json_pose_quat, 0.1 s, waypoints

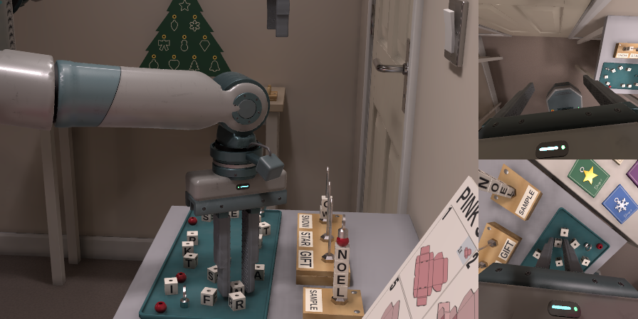R 557 -586 23, 0 0 -100, -96 -28 0, 24. L 691 -4 314, 0 0 -100, 0 -100 0, 128. Camera 485 -1440 468, 8 95 -29, 100 -9 0
{"right": {"position": [0.557, -0.586, 0.023], "rotation": [0.000, -0.800, 0.600, 0.000], "gripper": 0.024}, "left": {"position": [0.691, -0.004, 0.314], "rotation": [0.001, -1.000, -0.001, 0.001], "gripper": 0.128}}

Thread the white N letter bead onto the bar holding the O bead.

{"right": {"position": [0.557, -0.586, 0.020]}, "left": {"position": [0.691, -0.003, 0.314], "rotation": [0.000, -1.000, -0.001, 0.001]}}
